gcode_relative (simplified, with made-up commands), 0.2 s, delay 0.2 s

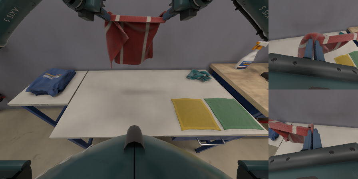R 572 -131 1381, 81 35 -47, 39 -92 -1, 3. L 576 116 1379, 81 -36 -47, -41 -91 0, 6. Base. Head 0 46. Camera 111 1 1433, 70 0 -72, 0 -100 0

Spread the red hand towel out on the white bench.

T1 G91 G1 X0.1 Y0.1 Z-0.4 A0.0 B0.0 C0.0 S0.0
T2 G91 G1 X0.0 Y0.0 Z0.0 A0.0 B0.0 C0.0 S4.1
M100 (base) -1.5 13.0 -0.1
